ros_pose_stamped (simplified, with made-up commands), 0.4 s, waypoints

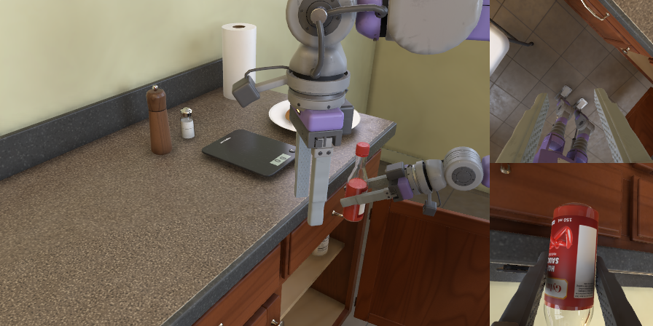R 524 -9 905, 84 27 -47, -30 95 0, 46. L 429 363 1133, -1 0 -100, 73 -68 -1, 52. Camera 209 784 1455, 53 -69 -49, -79 -61 0
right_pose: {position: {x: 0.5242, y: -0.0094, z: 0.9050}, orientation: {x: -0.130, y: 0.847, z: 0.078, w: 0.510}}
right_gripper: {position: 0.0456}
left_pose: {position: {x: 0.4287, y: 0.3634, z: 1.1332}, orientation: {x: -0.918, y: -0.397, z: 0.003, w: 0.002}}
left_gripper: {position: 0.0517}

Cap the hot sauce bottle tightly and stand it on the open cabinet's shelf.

right_pose: {position: {x: 0.5231, y: -0.0092, z: 0.9007}, orientation: {x: -0.130, y: 0.847, z: 0.078, w: 0.509}}
right_gripper: {position: 0.0355}
left_pose: {position: {x: 0.4271, y: 0.3638, z: 1.1287}, orientation: {x: -0.918, y: -0.397, z: 0.003, w: 0.002}}
left_gripper: {position: 0.0522}
